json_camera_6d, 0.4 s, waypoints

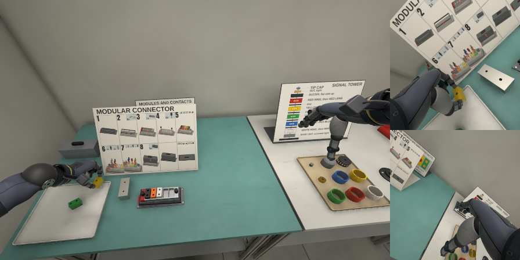R 326 22 443, 0 73 68, -10 -68 73, 96, tips 15 -12 123, 21 106 124, 4 106 125, -13 107 122, -28 104 102. L -394 200 655, 0 73 68, -12 68 -73, 17, tips 15 -25 124, 16 -70 125, 6 -43 65, -10 -41 57, -22 -41 52. Base. Head -6 43. Camera 655, 0 -73 -68
{"right": {"position": [0.326, 0.022, 0.443], "rotation": [-0.995, 0.069, -0.075, -0.102, -0.677, 0.729], "gripper": 0.096, "thumb": [0.015, -0.012, 0.123], "index": [0.021, 0.106, 0.124], "middle": [0.004, 0.106, 0.125], "ring": [-0.013, 0.107, 0.122], "little": [-0.028, 0.104, 0.102]}, "left": {"position": [-0.394, 0.200, 0.655], "rotation": [0.993, 0.077, -0.088, -0.117, 0.675, -0.728], "gripper": 0.017, "thumb": [0.015, -0.025, 0.124], "index": [0.016, -0.070, 0.125], "middle": [0.006, -0.043, 0.065], "ring": [-0.010, -0.041, 0.057], "little": [-0.022, -0.041, 0.052]}, "base": [0.000, 0.000, 0.000], "head": [-0.102, 0.748]}

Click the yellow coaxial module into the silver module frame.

{"right": {"position": [0.326, 0.022, 0.443], "rotation": [-0.995, 0.069, -0.075, -0.102, -0.677, 0.729], "gripper": 0.096, "thumb": [0.015, -0.012, 0.123], "index": [0.021, 0.106, 0.124], "middle": [0.004, 0.106, 0.125], "ring": [-0.013, 0.107, 0.122], "little": [-0.028, 0.104, 0.102]}, "left": {"position": [-0.386, 0.198, 0.652], "rotation": [0.992, 0.083, -0.092, -0.124, 0.675, -0.727], "gripper": 0.002, "thumb": [0.017, -0.048, 0.117], "index": [0.019, -0.048, 0.118], "middle": [0.006, -0.043, 0.064], "ring": [-0.010, -0.041, 0.058], "little": [-0.021, -0.041, 0.051]}, "base": [0.000, 0.000, 0.001], "head": [-0.102, 0.748]}
